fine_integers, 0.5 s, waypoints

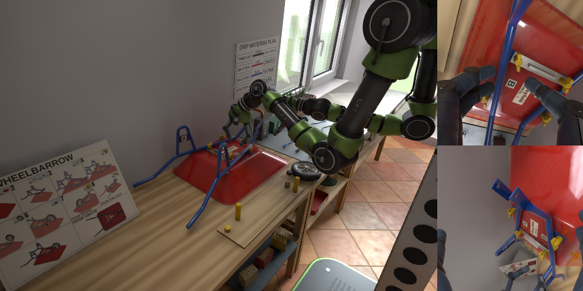R 568 -87 225, 75 35 -57, -63 8 -78, 126, tips 0 -88 138, 12 86 139, -12 87 139. L 558 155 200, 7 4 -100, 93 35 8, 36, tips 0 27 145, 12 -26 147, -12 -26 146. Base. Camera -59 967 730, 58 -66 -48, -75 -66 1
56809,-8734,22460,-16297,14907,-4485,12610,0,-8833,13790,1152,8641,13873,-1151,8699,13895,55840,15473,19961,17721,25500,1217,3594,0,2712,14518,1152,-2589,14664,-1151,-2594,14645,0,0,0

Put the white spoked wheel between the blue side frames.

52393,-4098,26661,-16863,9869,-3485,12610,0,-8829,13795,1151,8664,13862,-1152,8690,13904,46506,16998,18925,15512,26960,847,3584,0,2718,14514,1152,-2553,14656,-1152,-2604,14639,6,18,1
